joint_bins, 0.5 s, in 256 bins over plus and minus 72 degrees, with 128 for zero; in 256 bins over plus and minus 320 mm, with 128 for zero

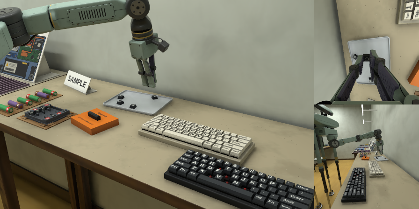R joints -54 100 83 89 89 89 40, 819 96 99, 21 4 -98, -95 -25 -21, 14. Torso joints 605. Base. Camera 190 -694 436, 59 71 -39, 77 -64 -1

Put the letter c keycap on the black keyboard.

122 129 128 182 163 104 116 19 128 128 128 128
